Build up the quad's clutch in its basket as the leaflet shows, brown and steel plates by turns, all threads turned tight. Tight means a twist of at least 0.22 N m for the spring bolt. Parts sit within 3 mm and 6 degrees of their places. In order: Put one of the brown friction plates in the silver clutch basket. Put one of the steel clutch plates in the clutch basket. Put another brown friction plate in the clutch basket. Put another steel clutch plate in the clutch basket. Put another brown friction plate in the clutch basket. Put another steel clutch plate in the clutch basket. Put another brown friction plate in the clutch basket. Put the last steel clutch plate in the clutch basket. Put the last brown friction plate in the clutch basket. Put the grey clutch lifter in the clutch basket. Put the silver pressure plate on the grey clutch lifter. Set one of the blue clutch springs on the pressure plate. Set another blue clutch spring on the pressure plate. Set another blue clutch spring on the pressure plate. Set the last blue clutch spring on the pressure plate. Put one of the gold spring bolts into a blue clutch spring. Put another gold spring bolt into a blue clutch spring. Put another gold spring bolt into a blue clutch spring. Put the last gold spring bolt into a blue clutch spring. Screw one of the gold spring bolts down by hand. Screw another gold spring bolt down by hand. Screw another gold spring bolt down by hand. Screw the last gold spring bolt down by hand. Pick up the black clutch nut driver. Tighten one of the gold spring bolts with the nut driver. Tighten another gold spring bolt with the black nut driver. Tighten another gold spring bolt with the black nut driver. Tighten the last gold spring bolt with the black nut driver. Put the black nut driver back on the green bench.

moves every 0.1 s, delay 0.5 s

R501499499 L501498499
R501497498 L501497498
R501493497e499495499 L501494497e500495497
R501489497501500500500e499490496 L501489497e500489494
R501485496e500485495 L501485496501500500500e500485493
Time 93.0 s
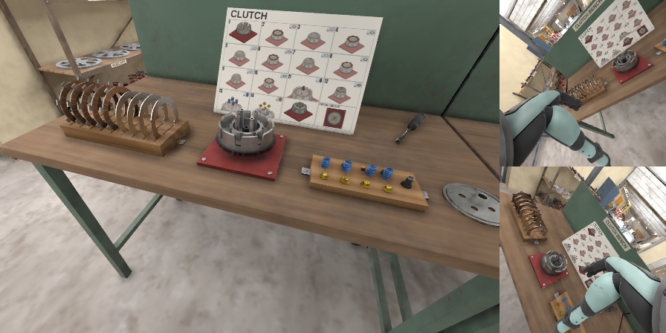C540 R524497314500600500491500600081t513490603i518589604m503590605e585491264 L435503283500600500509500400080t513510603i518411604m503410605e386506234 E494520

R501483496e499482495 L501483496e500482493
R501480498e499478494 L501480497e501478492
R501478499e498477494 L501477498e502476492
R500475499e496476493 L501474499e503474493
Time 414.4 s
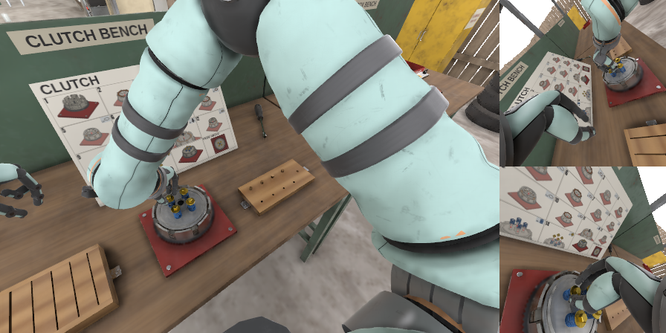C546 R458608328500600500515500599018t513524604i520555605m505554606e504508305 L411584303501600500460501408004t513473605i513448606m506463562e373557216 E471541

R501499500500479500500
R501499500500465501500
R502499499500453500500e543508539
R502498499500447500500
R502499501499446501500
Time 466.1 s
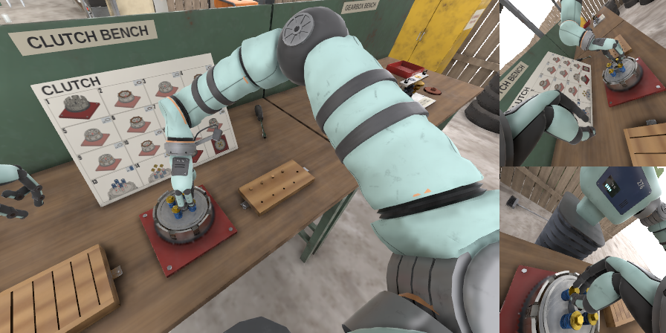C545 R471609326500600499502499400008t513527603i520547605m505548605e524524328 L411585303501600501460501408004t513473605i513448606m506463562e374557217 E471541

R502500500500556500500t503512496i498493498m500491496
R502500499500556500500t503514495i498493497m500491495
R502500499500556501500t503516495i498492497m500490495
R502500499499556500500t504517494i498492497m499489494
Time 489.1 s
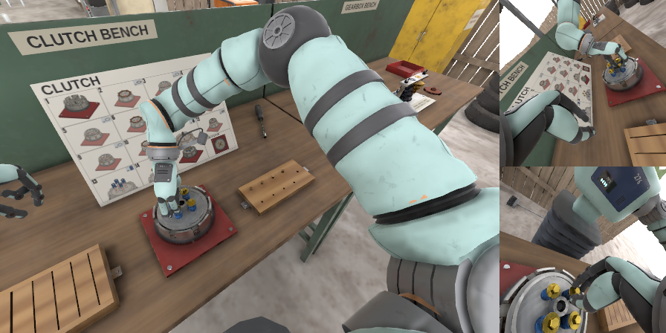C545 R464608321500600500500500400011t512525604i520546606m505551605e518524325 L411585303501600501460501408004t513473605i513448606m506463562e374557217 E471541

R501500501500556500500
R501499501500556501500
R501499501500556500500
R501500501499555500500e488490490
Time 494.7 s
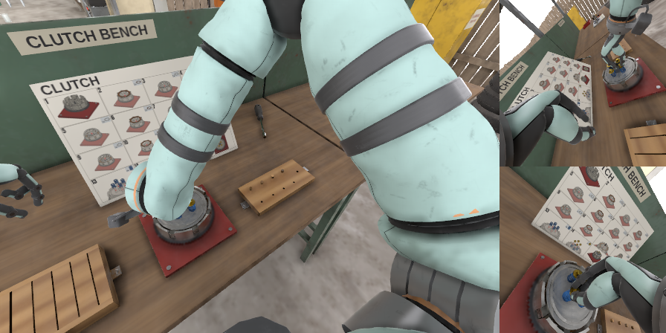C545 R463608321500600500482500598005t513530604i521545605m504549606e514506312 L410585303501600500460501408004t513473605i513448606m506463562e374557217 E471541

R502500499499449501500t499495500i500505500m500504500
R502499499499445501500i500505500
R502499500500445501500
R502499500500445500500t500501500m500501500
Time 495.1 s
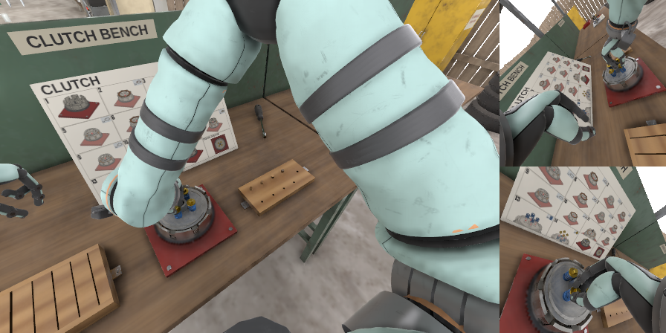C545 R464608321500600500496500600008t513528604i520547605m504551606e508505306 L411584303501600500460501408004t513473605i513448606m506463562e374557217 E471541

R501498499500445500500i500501500e520501506
R500498499500445501500
R500498499500445501500
R501498500499446500500m501499499e481502496
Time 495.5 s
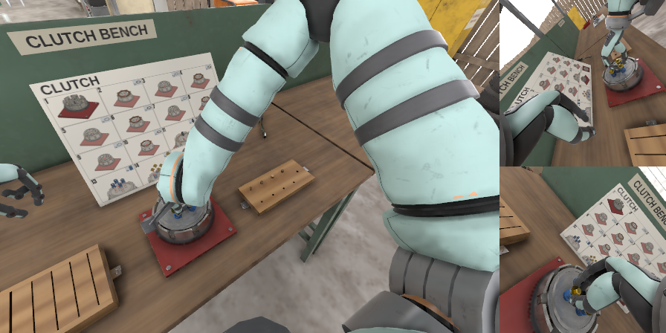C546 R463608320500600500427501569017t512523604i520552605m504555606e525508320 L411584303501600500460501408004t513473605i513448606m506463562e373557216 E471541

R501498500499445500500t500504500i500495500m501493499
R502499499500445500500e485526510
R502499500500446500500t500504500i500495500e488533513
R502500501500446500500t500499500i500495500m500494500
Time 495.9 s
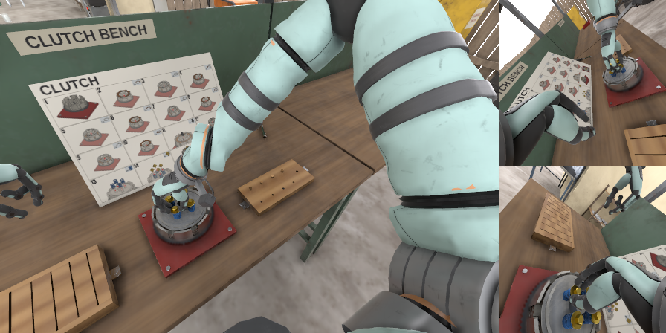C546 R463608320500600501400500492017t512525604i520553605m504556606e534509323 L410584303501600500460501408004t513473605i513448606m506463562e373557216 E471541

R501500500500451499500i500495500m500499499
R501500500500461499500i499494500
R502500500500479500500t500503499i499498499m500496498
R502500500500505501500t501508498i498496498m500493498
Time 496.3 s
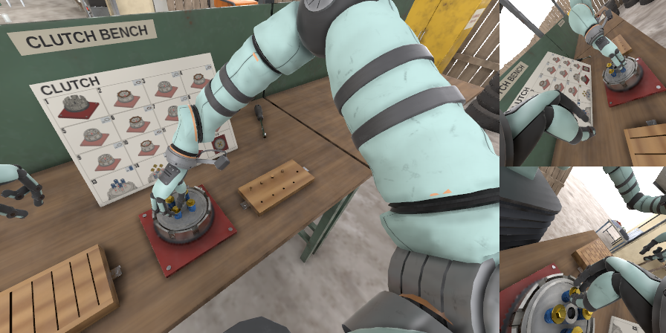C546 R463608320500600500439500420010t513527604i520550605m505550606e528514324 L410585303501600500460501408004t513473605i513448606m506463562e373557216 E471541

R502500501501528501500t501509498
R501500501501544500500t501509498i499496498m499493497
R501500500500553500500t502509498i499495498m499492497
R501500500500555501500t502509497m499492496
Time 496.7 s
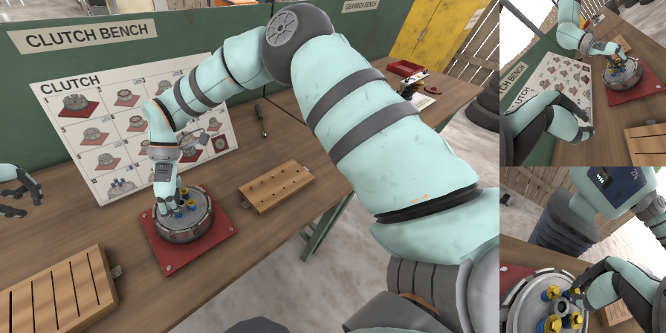C546 R464608320501600500500500400010t512526604i521546606m505550606e519523325 L411584303501600501460501408004t513473605i513448606m506463562e374557216 E471541

R501500500500556501500t502510497i499494498
R502500500500556500500t502512496i498493497m500491496
R502499500499556500500
R502499500499556500500t502514495i498492497
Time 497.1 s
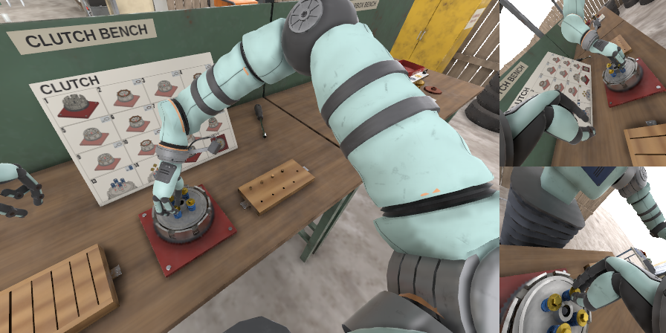C546 R463608320501600500456501410006t512529604i520546605m505550606e524520326 L411584303501600500460501408004t513473605i513448606m506463562e373557217 E471541

R502500500500555500500t502515495m499490495e488491491
R502500499500555500500t502516494i498491497
R502499499500556500500t503518494m499489495e473498489
R502500499500556499500e470504490
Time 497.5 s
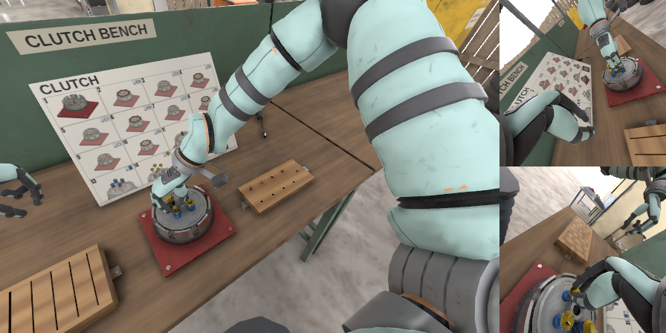C546 R463608320500600500404500473006t512529604i520546605m505549606e534511324 L410584303501600500460501408004t513473605i513448606m506463562e373557216 E471541

R502500499500555499500
R502500498500555499500
R502500498500550499500t502510497i499495498m500494497
R502500498500540500500t500501500i500499500m500499500
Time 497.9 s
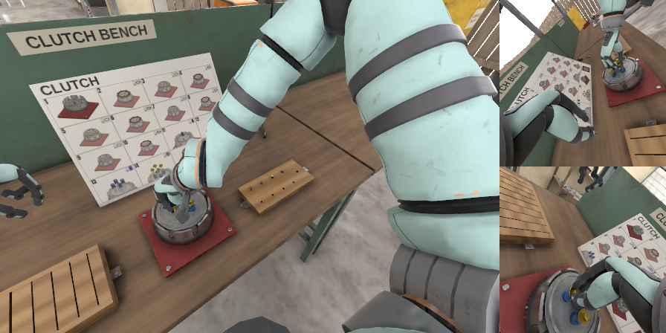C545 R463608321499600500415500553005t512529604i520545605m505549606e529507320 L410584303501600500460501408004t513473605i513448606m506463562e373557216 E471541

R502500498500528500500t500499500i500501500m500501500
R502500498500514500500t500498500i500502500m500501500
Rt501497500i500503500m500502500
Ri500503500m500502500
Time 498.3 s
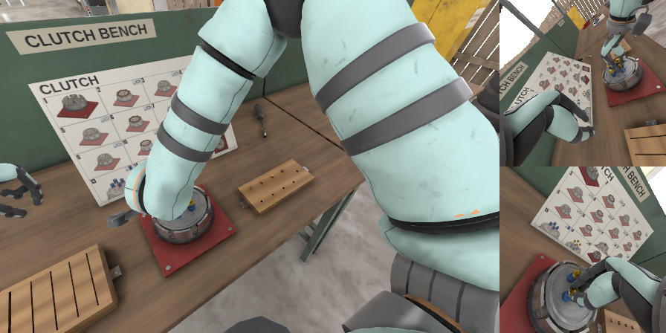C546 R463608321500600500482500598005t512529604i520545606m505549607e514506312 L410584303501600500460501408004t513473605i513448606m506463562e373557216 E471541

Rt501496500i500508500m500505499
R502500499500496500500t501498500i500509500
R502499500500484500500t501499500i500509499m500504498
R503498500500470500500i500503500m500500499
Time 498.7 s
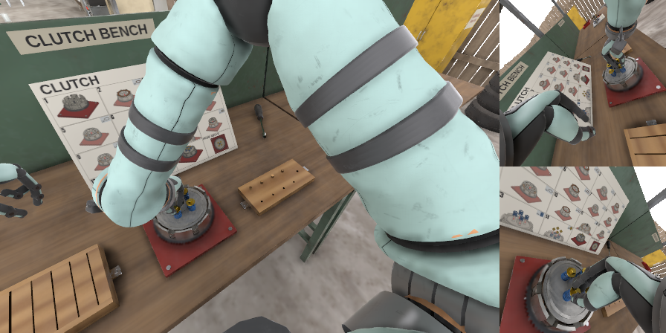C546 R463608321500600500515500599009t511527604i520547606m505551607e506505304 L411584303501600500460501408004t513473605i513448606m506463562e373557216 E471541

R503499500500457500500i500499500
R502499500500449500500
R502499499500446500500
R502499499500446501500m500499500e546512529
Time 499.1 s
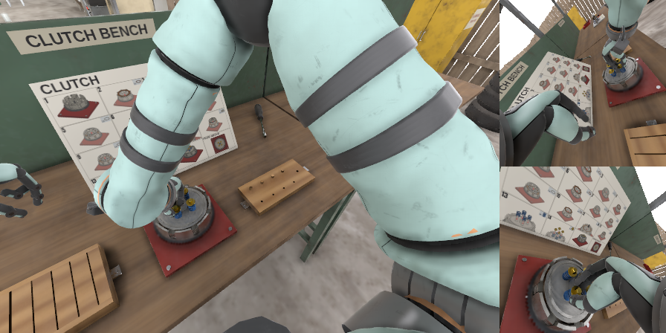C546 R463608321500600500509500600018t512524604i520554605m506555606e506506305 L411584303501600500460501408004t513473605i513448606m506463562e374557216 E471541

R501498500500446501500
R501498500500446501500
R501499500500446500500
R501498500500446500500
